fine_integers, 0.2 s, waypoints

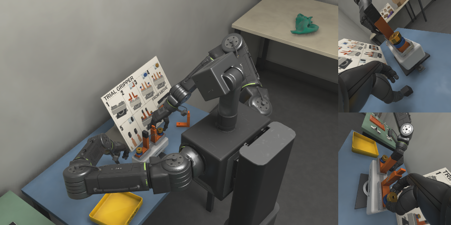R 437 -59 906, 0 0 -100, 49 87 0, 21, tips 14 22 104, 20 56 105, 6 57 105, -8 35 48, -18 34 44. L 480 138 826, 0 0 -100, -17 99 0, 28, tips 12 -19 104, 20 -60 105, 6 -59 105, -8 -34 55, -18 -33 49. Base. Camera -456 753 2035, 55 -53 -65, -70 -71 -1
43713,-5886,90558,-7921,-30389,-19,2149,1401,2234,10408,1977,5621,10539,614,5664,10509,-816,3499,4846,-1824,3418,4375,47965,13776,82592,-2708,31271,-74,2818,1237,-1884,10446,1981,-5981,10533,561,-5944,10533,-817,-3390,5537,-1826,-3323,4948,0,0,0

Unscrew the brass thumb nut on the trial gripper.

43765,-5964,90458,-9705,-29837,56,2084,1501,2226,10412,2033,5570,10539,505,5717,10514,-816,3390,4838,-1789,3406,4312,47960,13772,82596,-2710,31271,-89,2812,1253,-1880,10448,1978,-5987,10531,559,-5951,10530,-821,-3390,5550,-1829,-3325,4886,17,4,5
